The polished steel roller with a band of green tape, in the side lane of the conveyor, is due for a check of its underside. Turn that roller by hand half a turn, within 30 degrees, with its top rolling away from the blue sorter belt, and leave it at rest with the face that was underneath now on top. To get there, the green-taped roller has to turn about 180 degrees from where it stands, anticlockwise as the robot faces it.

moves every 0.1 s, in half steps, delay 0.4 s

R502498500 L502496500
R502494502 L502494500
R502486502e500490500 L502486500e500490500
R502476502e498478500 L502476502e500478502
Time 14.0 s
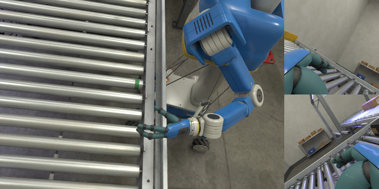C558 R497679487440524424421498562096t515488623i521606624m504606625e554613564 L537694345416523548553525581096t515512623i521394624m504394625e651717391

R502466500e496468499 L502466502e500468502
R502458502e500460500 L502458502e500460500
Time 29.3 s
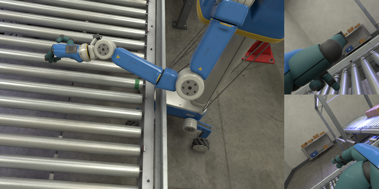C558 R497627487440524424421498562096t515488623i521606624m504606625e555560564 L446703400444583501582555516000t563443551i517450625m506457575e571680374

Lt512520542i500467503m499488532
Lt493540559i502458500m498460546
Lt456557554i504465497m499441536
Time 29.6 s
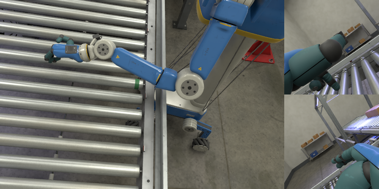C558 R497627487440524424421498562096t515488623i521606624m504606625e555560564 L446703400444583501582555516000t563443551i517450625m506457575e571680374

Lt445548531i502478496m499451516
Lt459527509i503489497m500474502
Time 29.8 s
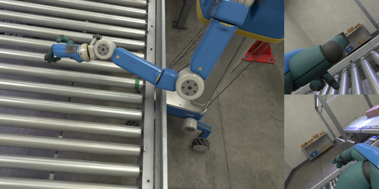C558 R497627487440524424421498562096t515488623i521606624m504606625e555560564 L446703400444583501582555516000t567444556i516444627m506457578e571680374

Lt483512499m500491499
Lt490505498
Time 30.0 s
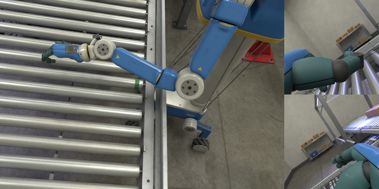C558 R497627487440524424421498562096t515488623i521606624m504606625e555560564 L446703400444583501582555516017t575462593i517417629m505444609e571680374

Lm500499500
hold
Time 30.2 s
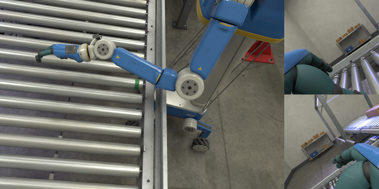C558 R497627487440524424421498562096t515488623i521606624m504606625e555560564 L446703400444583501582555516085t538501624i519400626m504402626e571680374

hold
hold
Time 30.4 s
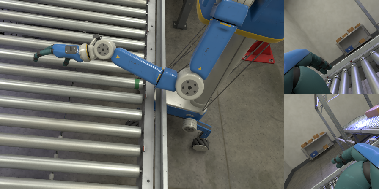C558 R497627487440524424421498562096t515488623i521606624m504606625e555560564 L446703400444583501582555516096t522510624i521395624m504395625e571680374

hold
hold
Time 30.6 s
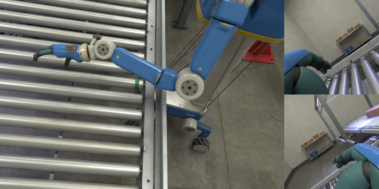C558 R497627487440524424421498562096t515488623i521606624m504606625e555560564 L446703400444583501582555516096t517512623i521394624m504394625e571680374

hold
hold
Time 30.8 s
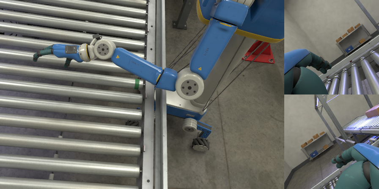C558 R497627487440524424421498562096t515488623i521606624m504606625e555560564 L446703400444583501582555516096t515512623i521394624m504394625e571680374

hold
hold
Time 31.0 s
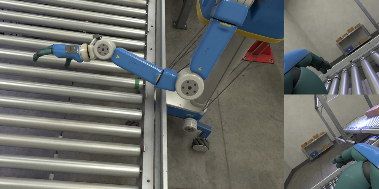C558 R497627487440524424421498562096t515488623i521606624m504606625e555560564 L446703400444583501582555516096t515512623i521394624m504394625e571680374

hold
hold
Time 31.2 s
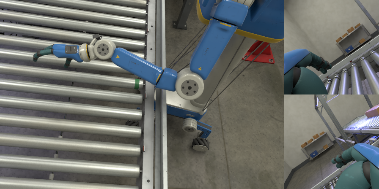C558 R497627487440524424421498562096t515488623i521606624m504606625e555560564 L446703400444583501582555516096t515512623i521394624m504394625e571680374

hold
hold
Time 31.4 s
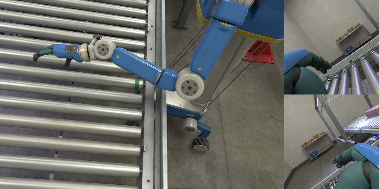C558 R497627487440524424421498562096t515488623i521606624m504606625e555560564 L446703400444583501582555516096t515512623i521394624m504394625e571680374

done
